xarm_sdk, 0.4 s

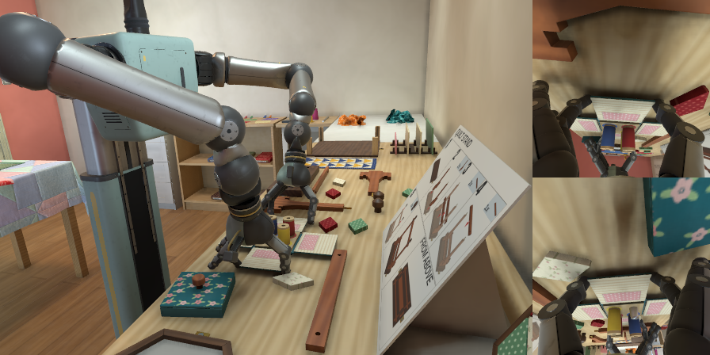R 502 -241 19, -5 33 -94, -99 -10 2, 87, tips 0 -56 145, 23 98 134, 0 49 147, -23 99 133. L 475 14 19, 3 -43 -90, 99 10 -1, 87, tips 0 55 145, 23 -98 132, 0 -49 147, -23 -97 134. Camera 813 -830 397, -41 87 -28, 91 41 -6
right.set_servo_cartesian([502.2, -241.3, 18.8, 178.9, 19.7, -84.4])
right.set_gripper_position(584)
right.move_thumb(0.0, -55.6, 145.4)
right.move_index(23.0, 97.5, 133.7)
right.move_middle(0.0, 48.8, 146.9)
right.move_ring(-23.0, 98.8, 132.6)
left.set_servo_cartesian([474.5, 14.1, 18.6, -179.2, 25.3, 96.3])
left.set_gripper_position(586)
left.move_thumb(0.0, 55.2, 145.3)
left.move_index(23.0, -98.5, 132.3)
left.move_middle(0.0, -49.4, 146.6)
left.move_ring(-23.0, -97.1, 134.0)

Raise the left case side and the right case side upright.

right.set_servo_cartesian([502.5, -234.5, 46.3, 178.8, 19.7, -84.5])
right.set_gripper_position(478)
right.move_thumb(0.0, -44.6, 145.4)
right.move_index(23.0, 88.1, 140.1)
right.move_middle(0.0, 34.3, 145.9)
right.move_ring(-23.0, 88.1, 139.4)
left.set_servo_cartesian([476.4, 7.0, 45.3, -179.1, 25.3, 96.1])
left.set_gripper_position(478)
left.move_thumb(0.0, 43.5, 145.2)
left.move_index(23.0, -88.2, 139.7)
left.move_middle(0.0, -34.5, 145.5)
left.move_ring(-23.0, -90.0, 138.8)
